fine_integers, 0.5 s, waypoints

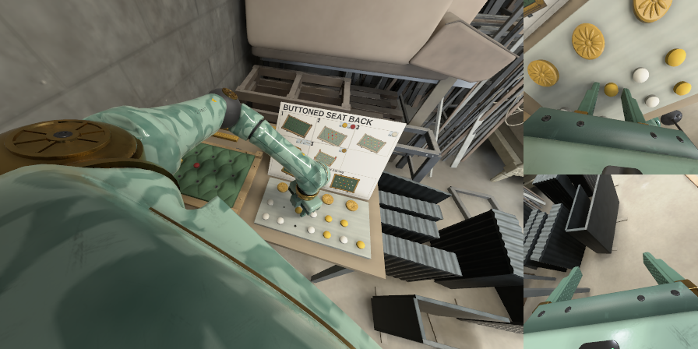R 77 -501 655, 64 -37 -68, -65 -74 -20, 110. L 379 134 886, 0 0 -100, -30 -95 0, 40. Base. Head 43 54. Camera 86 49 1481, 43 40 -81, 68 -73 0
7744,-50053,65515,25636,-10976,12176,11000,37907,13363,88630,31043,-4821,-69,3998,0,0,0,7467,9493

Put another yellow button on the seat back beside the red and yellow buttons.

7727,-50059,65505,25635,-10978,12178,11000,37885,13317,88055,31035,-4839,-31,0,1,10,2,7462,9492
